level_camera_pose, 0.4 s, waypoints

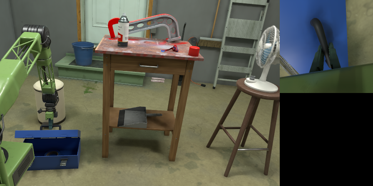R -562 975 1329, 2 97 -23, -13 23 96, 16. Base. Camera 1203, 4 43 90, 100 -8 0
R360744582502597477487523596016 B500500500

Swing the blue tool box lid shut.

R361750572501600491486509599012
